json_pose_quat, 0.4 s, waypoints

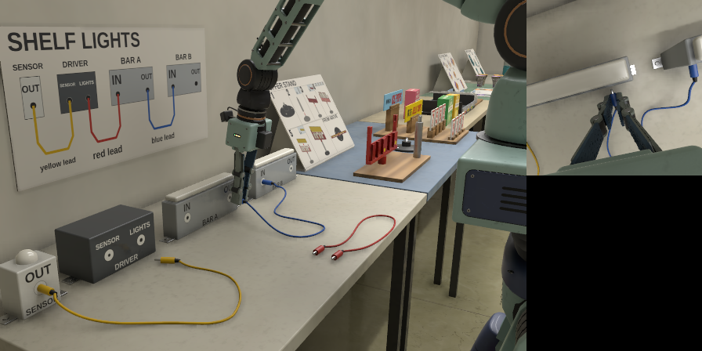R 629 -173 835, 17 1 -99, 1 -100 -1, 11. Base. Camera -6 778 1200, 50 -83 -27, -86 -52 0
{"arm": {"position": [0.629, -0.173, 0.835], "rotation": [0.003, -0.996, -0.003, -0.086], "gripper": 0.011}, "base": [0.000, 0.000, 0.000]}

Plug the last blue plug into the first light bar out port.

{"arm": {"position": [0.630, -0.176, 0.836], "rotation": [0.002, -0.996, -0.004, -0.087], "gripper": 0.000}}
